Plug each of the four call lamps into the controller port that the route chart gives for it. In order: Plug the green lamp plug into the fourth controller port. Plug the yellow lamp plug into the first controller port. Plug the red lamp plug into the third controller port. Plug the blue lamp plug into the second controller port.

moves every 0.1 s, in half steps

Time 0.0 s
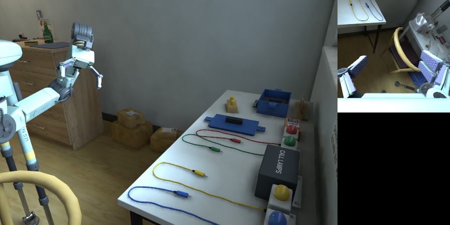C524 R421561454515565426422461451120e364592530

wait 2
B501501500
B502502500
B502503500
B503503500
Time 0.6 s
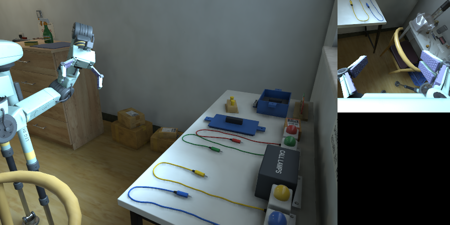C524 R422561455515565426422461451120e365592530

B503504500
B504505500
B505506500
B505506500
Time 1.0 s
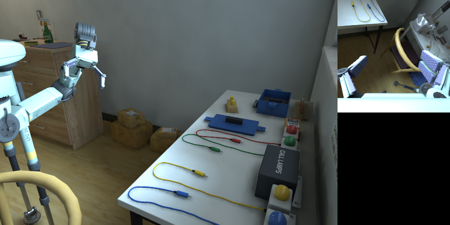C524 R424561456515565426422461451120e368592531

B506506500
B506507500
B506508500
B507508500
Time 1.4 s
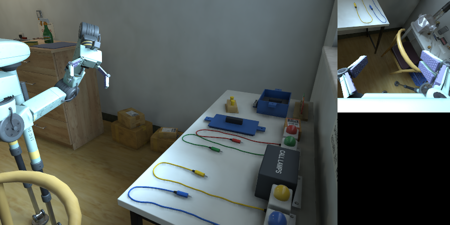C524 R428561457515565426422461451120e372592532

B507508500
B507508500
B507508500
B507508500
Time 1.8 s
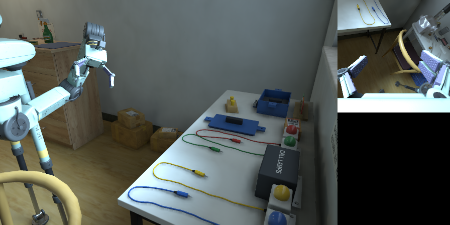C524 R433561458515565426422461451120e376592534

B506508500
B506508500
B506507500
B506506500
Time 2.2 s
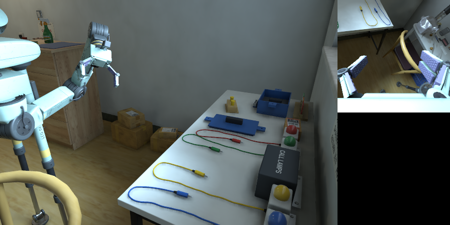C524 R437561459515565426422461451120e380592535

B505506500
B505506500
B504505500
B504504500
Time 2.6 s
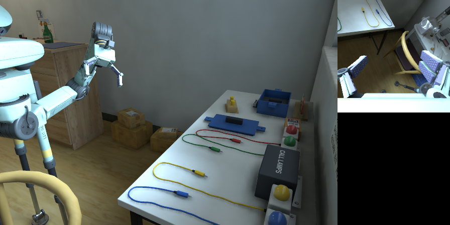C524 R440561460515565426422461451120e383592536

B503503500
B502503500
hold
hold
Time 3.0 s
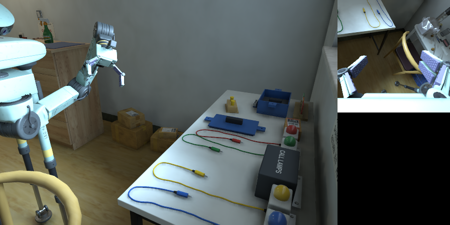C524 R441561461515565426422461451120e385592536

B501500500
hold
hold
B500501500
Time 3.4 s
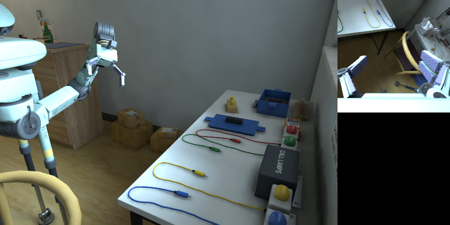C524 R442561461515565426422461451120e385592536

B501502500
hold
B501502500
B502502500
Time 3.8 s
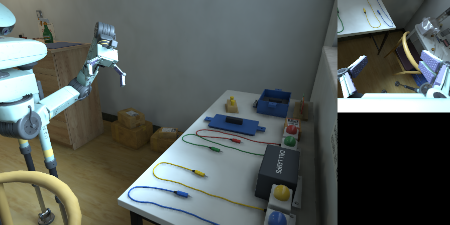C524 R442561461515565426422461451120e386592537

B502502500
B502502500
B502503500
B503503500
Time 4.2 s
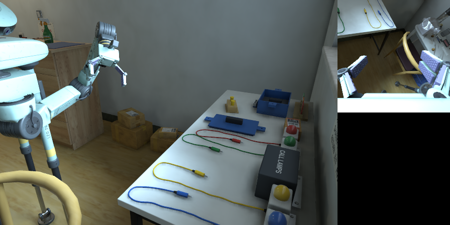C524 R444561461515565426422461451120e387592537

B503503500
B503503500
B502503500
B503503500
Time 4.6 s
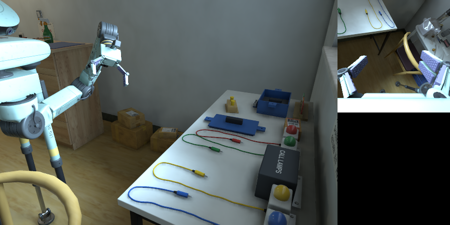C524 R445561462515565426422461451120e389592537

B503504500
B503504500
B503504500
B504504500
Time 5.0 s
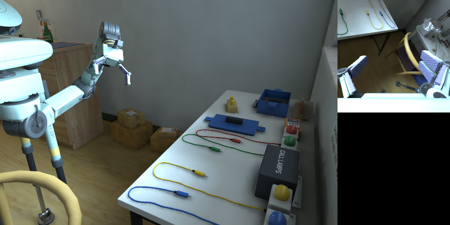C524 R447561463515565426422461451120e391592538

B504504500
B503504500
B503504500
B504504500
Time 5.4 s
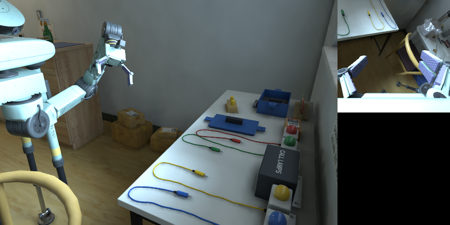C524 R450561463515565426422461451120e393592539

B504504500
B500500500
hold
hold
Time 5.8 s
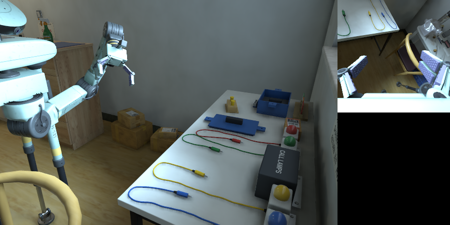C524 R450561463515565426422461451120e394592539

hold
hold
hold
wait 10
B499499500
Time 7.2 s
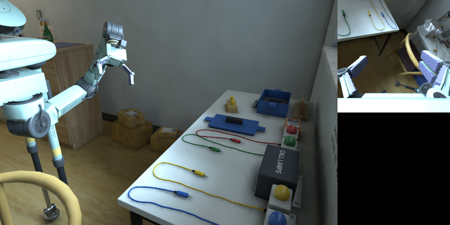C524 R450561463515565426422461451120e394592539

B498497500
B497496500
B497496500
B500500500
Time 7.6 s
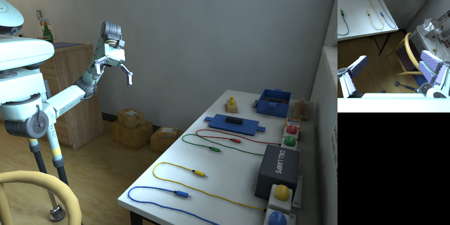C524 R448561463515565426422461451120e392592538

B502504499
B504508497
B505512494
B507516491
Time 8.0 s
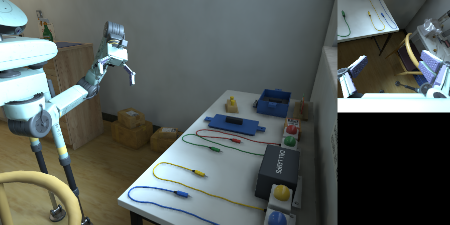C524 R452561463514565426421461452120e395592539

B508521488
B510525485
B512530483
B514533482
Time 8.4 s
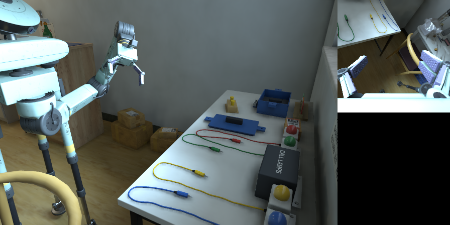C524 R461561464510565425419461455120e407592543

B515536480
B515538478
B516540478
B517542477
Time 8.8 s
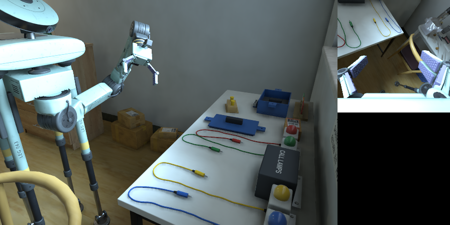C524 R475561465505565424417461461120e425592547

B518542476
B518542476
B517542476
B516541477
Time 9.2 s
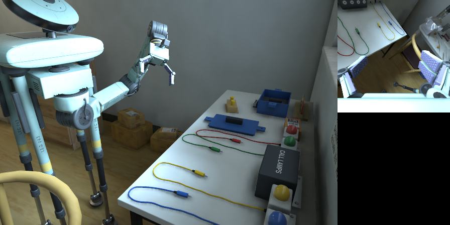C524 R490562465500565424414461467120e446592550

B515538479
B515537480
B514533481
B512529483
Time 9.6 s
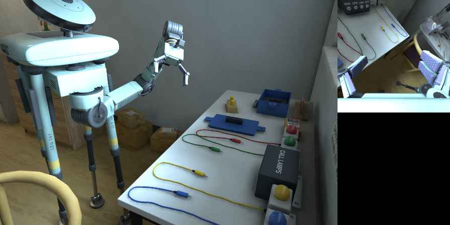C524 R502561464495565424412461472120e465592552

B510525485
B508521489
B507517491
B505512493
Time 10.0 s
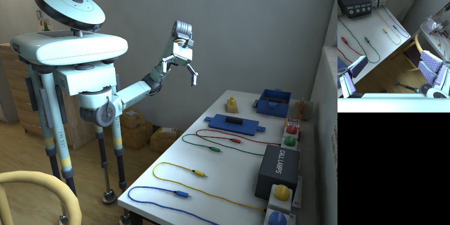C524 R509561463493565425411461475120e476592552

B503506496
hold
hold
hold
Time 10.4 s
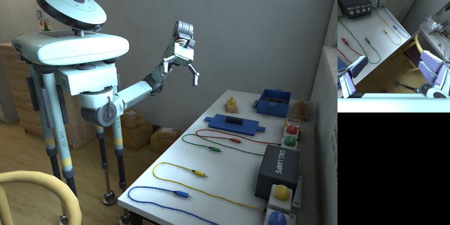C524 R510561463492565425411461476120e477592552

hold
R512506488503492496460
R523512476508482491460
R531516467511476488460
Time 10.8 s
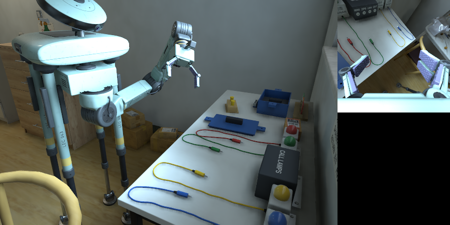C524 R513563460501568427412466467112e477590552

R536520462511472486460
R539526459511470486460
R537530458511470486460
R537534458509470483460
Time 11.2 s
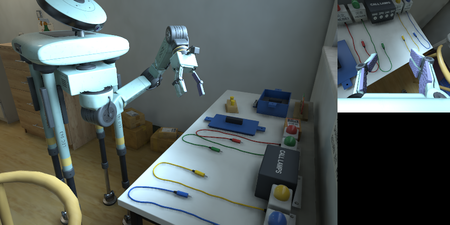C524 R521569451524573436419478446076e476584552

R535540456509470483460
R533544453509470483460
R531546453509470483464
R527546456509472485500
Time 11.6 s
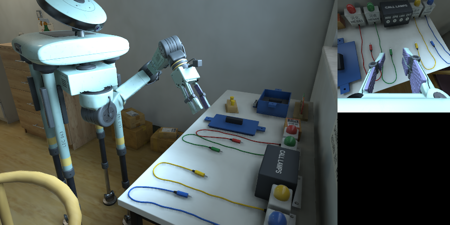C524 R528579441545573449431492428040e475575550

R522544459507476487500
R518534469504482489500
R512522478503486493500
R507512487503492496500
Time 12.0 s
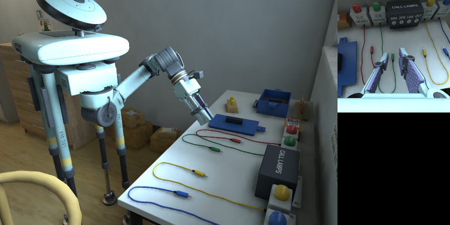C524 R532585434556572458441500420026e477566545

R503506494
hold
R500502500500498500500
hold
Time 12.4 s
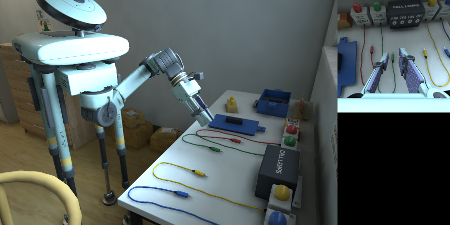C524 R532586434557571459442500419026e477565544

R500500500500500500500
R500502500
R504512499507500507500
R509524496513500517500
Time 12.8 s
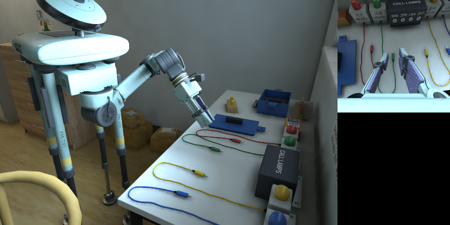C524 R533588434554575461442500419026e478565543

R512534492516500523500e540494463
R513540494519498528500e553510457
R513542494519498528500e552508453
R512542492519498526500e550510451
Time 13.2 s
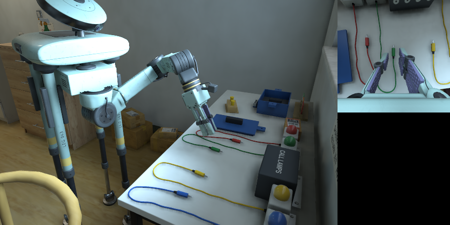C524 R535596433537589473442499418026e488565535

R514542492521500527500e553518447
R513542494519500526500e545514448
R511540496518498524500
R507538495513498519500
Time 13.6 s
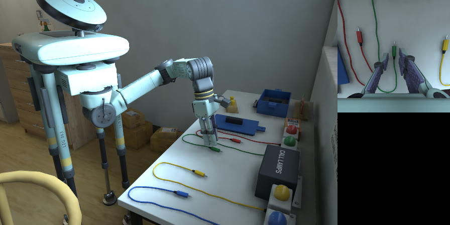C524 R538605431520597486443500418026e497567524

R505536497508500510500
R502530500
R500518500
hold
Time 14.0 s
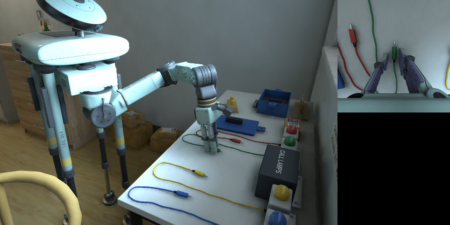C524 R538610431517598488443500418026e499569522

hold
R500502500500500500474
hold
hold
hold
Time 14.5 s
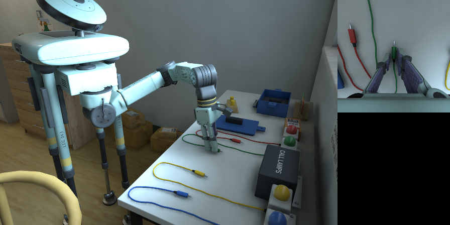C524 R538611431517598488443500418013e499569522

hold
hold
R500496498
R505472487500498500500
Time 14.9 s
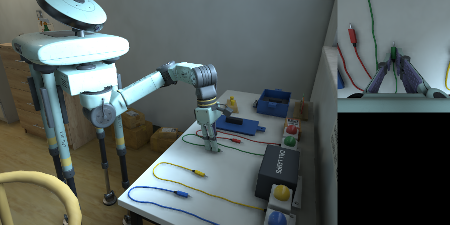C524 R538610431517598488443500418012e499569522

R510450471
R509456443500496500500
R508476416500494500500
R504490403500492498500
